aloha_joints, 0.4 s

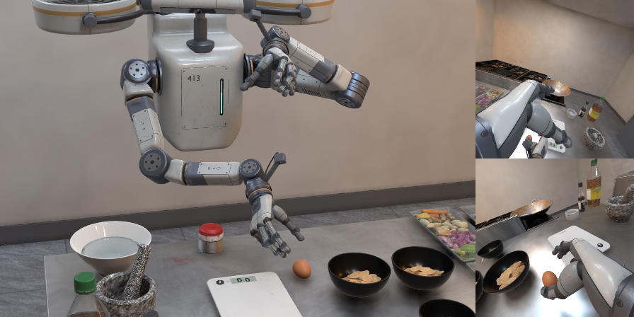R joints 44 -2 -61 73 -18 -65 129, 591 101 931, 56 56 -61, 73 -68 5, 72, tips 15 3 124, 24 91 125, 6 90 125, -10 40 66, -21 39 60. L joints 83 46 -44 136 46 -90 115, 444 59 1278, 54 -68 -50, -84 -47 -27, 96, tips 15 12 123, 21 -106 124, 4 -106 125, -13 -107 122, -28 -104 102. Torso joints 601. Camera 2153 -455 1815, -89 24 -38, 25 97 2
[1.452, 0.800, -0.762, 2.375, 0.795, -1.564, 2.016, 1.00, 0.015, 0.012, 0.123, 0.021, -0.106, 0.124, 0.004, -0.106, 0.125, -0.013, -0.107, 0.122, -0.028, -0.104, 0.102, 0.771, -0.029, -1.069, 1.282, -0.307, -1.134, 2.248, 0.75, 0.015, 0.003, 0.124, 0.024, 0.091, 0.125, 0.006, 0.090, 0.125, -0.010, 0.040, 0.066, -0.021, 0.039, 0.060, 0.601]

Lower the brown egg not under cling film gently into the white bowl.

[1.452, 0.800, -0.762, 2.375, 0.795, -1.563, 2.015, 1.00, 0.015, 0.012, 0.123, 0.021, -0.106, 0.124, 0.004, -0.106, 0.125, -0.013, -0.107, 0.122, -0.028, -0.104, 0.102, 0.820, -0.045, -1.152, 1.182, -0.286, -1.091, 2.338, 0.70, 0.015, 0.006, 0.124, 0.024, 0.088, 0.125, 0.006, 0.088, 0.125, -0.010, 0.040, 0.066, -0.021, 0.039, 0.060, 0.601]
